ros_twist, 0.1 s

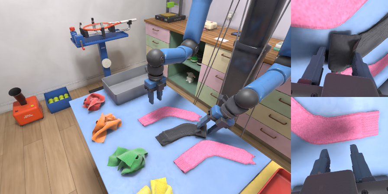R 472 -100 102, 0 0 -100, 100 0 0, 40. L 361 138 33, 32 -37 -87, 57 -66 49, 50. Base. Camera 850 402 607, -42 -66 -62, -83 56 -3

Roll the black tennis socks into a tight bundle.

right_twist: {linear: {x: 0.000, y: 0.000, z: 0.000}, angular: {x: 0.00, y: 0.00, z: 0.00}}
right_gripper: {position: 0.040}
left_twist: {linear: {x: 0.000, y: -0.004, z: -0.018}, angular: {x: 0.00, y: 0.00, z: 0.00}}
left_gripper: {position: 0.047}
cmd_vel: {linear: {x: 0.000, y: 0.000}, angular: {z: 0.00}}
